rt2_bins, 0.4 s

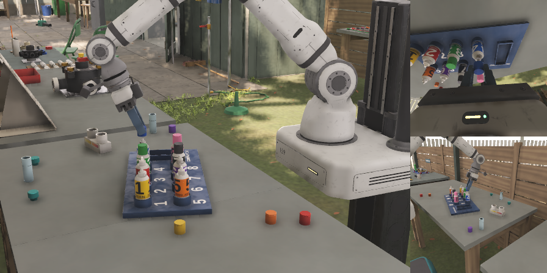R 552 -113 973, -38 10 -92, -26 -96 0, 23. Base. Camera 857 1158 1383, -34 -89 -32, -93 36 -1

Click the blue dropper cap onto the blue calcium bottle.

0 128 128 113 128 128 128 228 128 128 128
